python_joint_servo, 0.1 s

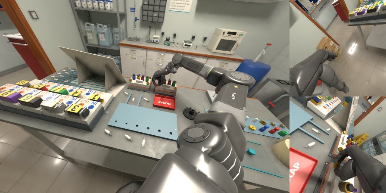R joints 48 95 -46 77 121 -62 -48, 406 -599 74, -1 0 -100, 91 42 -1, 14, tips 9 33 123, 23 60 124, 7 63 125, -10 40 63, -21 39 56. L joints 74 112 -24 102 110 -96 2, 259 522 330, 0 0 -100, -100 0 0, 96, tips 15 12 123, 21 -106 124, 4 -106 125, -13 -107 122, -28 -104 102. Torso joints 232. Base. Head -48 38. Camera 96 -65 478, 47 -59 -66, -74 -67 7
right.servo_j([0.842, 1.667, -0.801, 1.352, 2.111, -1.077, -0.844])
right.gripper.move(0.014)
right.move_thumb(0.009, 0.033, 0.123)
right.move_index(0.023, 0.060, 0.124)
right.move_middle(0.007, 0.063, 0.125)
right.move_ring(-0.010, 0.040, 0.063)
right.move_little(-0.021, 0.039, 0.056)
left.servo_j([1.299, 1.953, -0.419, 1.774, 1.922, -1.669, 0.041])
left.gripper.move(0.096)
left.move_thumb(0.015, 0.012, 0.123)
left.move_index(0.021, -0.106, 0.124)
left.move_middle(0.004, -0.106, 0.125)
left.move_ring(-0.013, -0.107, 0.122)
left.move_little(-0.028, -0.104, 0.102)
torso.move(0.232)
base.move(0.000, 0.000, 0.000)
head.move(-0.841, 0.655)

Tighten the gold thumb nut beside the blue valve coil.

right.servo_j([0.737, 1.800, -0.815, 1.563, 1.924, -0.790, -0.287])
right.gripper.move(0.000)
right.move_thumb(0.020, 0.061, 0.111)
right.move_index(0.021, 0.046, 0.119)
right.move_middle(0.005, 0.046, 0.117)
right.move_ring(-0.010, 0.040, 0.061)
right.move_little(-0.021, 0.039, 0.055)
left.servo_j([1.297, 1.951, -0.416, 1.775, 1.921, -1.670, 0.043])
